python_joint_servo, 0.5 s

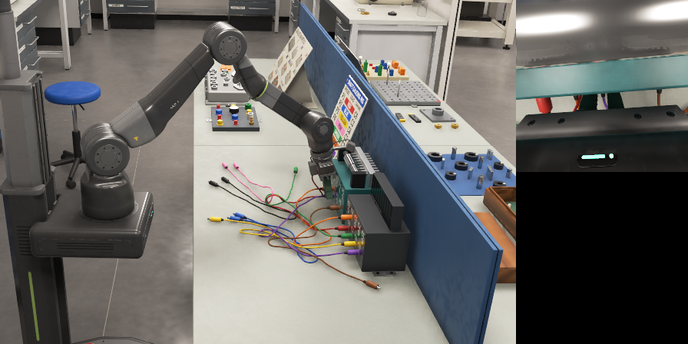R joints -20 58 67 -5 43 19, 699 151 897, 22 1 -98, 7 -100 0, 13. Torso joints 507. Base. Camera 420 -1662 1786, 3 91 -41, 100 -2 3
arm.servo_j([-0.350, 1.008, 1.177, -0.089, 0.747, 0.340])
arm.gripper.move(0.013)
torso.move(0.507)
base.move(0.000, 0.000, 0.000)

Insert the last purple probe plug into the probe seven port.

arm.servo_j([-0.351, 1.003, 1.192, -0.094, 0.726, 0.345])
arm.gripper.move(0.000)
base.move(0.001, 0.000, 0.000)
